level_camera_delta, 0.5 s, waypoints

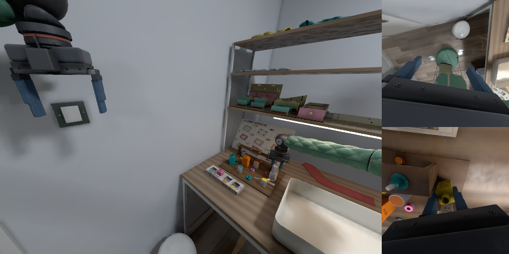R 580 570 714, 0 100 0, 86 0 -51, 34. L -271 64 285, 0 100 0, 96 0 27, 110. Base. Camera 627, 0 35 94, 100 0 0

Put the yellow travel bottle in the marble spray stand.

R491485503501502500494 L500500500500500500500 B500500500
